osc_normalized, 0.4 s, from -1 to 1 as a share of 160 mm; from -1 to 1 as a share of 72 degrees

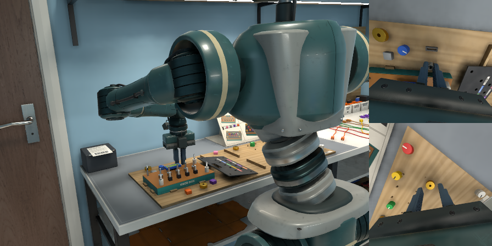R 448 -460 52, 1 0 -100, -68 -73 -1, 38. L 471 61 29, 1 0 -100, -14 -99 -1, 13. Base. Camera -488 539 448, 86 -45 -24, -48 -88 -6

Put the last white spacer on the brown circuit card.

[0.000, 0.000, 0.000, 0.000, 0.000, 0.000, 0.31, -0.004, 0.012, 0.194, 0.000, 0.000, 0.000, 1.00, 0.000, 0.000, 0.000]
